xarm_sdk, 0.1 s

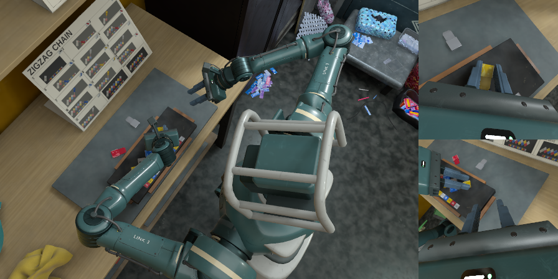R 418 -219 123, 53 52 -67, 71 -71 1, 35. L 460 -77 52, 51 -49 -71, -70 -71 -1, 25. Base. Camera 92 279 1229, 16 -34 -93, -83 -56 6
right.set_servo_cartesian([417.7, -219.3, 123.3, 179.2, -48.0, 45.5])
right.set_gripper_position(268)
left.set_servo_cartesian([460.2, -76.6, 52.4, -179.1, -44.7, -45.4])
left.set_gripper_position(191)
base.move(0.0, 0.0, 0.0)

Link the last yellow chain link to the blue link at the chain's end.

right.set_servo_cartesian([417.7, -219.3, 123.4, 179.2, -48.0, 45.6])
left.set_servo_cartesian([450.8, -68.6, 51.4, -179.0, -44.5, -45.4])
left.set_gripper_position(177)
base.move(-0.1, -0.1, 0.0)
